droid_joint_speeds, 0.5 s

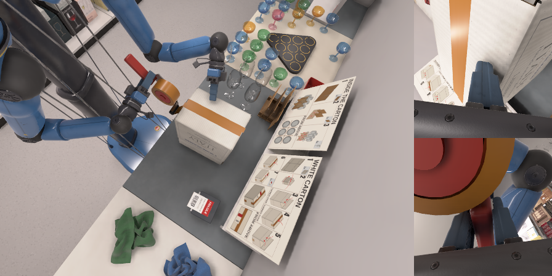R joints -18 -36 136 90 -62 -130, 244 45 426, 16 98 8, -65 17 -74, 28. L joints 3 12 109 50 -105 11, 510 71 340, 13 -74 -66, 19 67 -72, 0. Torso joints 821. Base. Camera 536 -384 1105, -1 33 -94, 97 24 7

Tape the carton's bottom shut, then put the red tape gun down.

[0.29, -0.43, 0.18, 0.13, -0.30, -0.25, 1.00, 0.00, 0.00, 0.00, 0.00, 0.00, 0.00, 1.00, 0.000, 0.000, 0.000, 0.000]
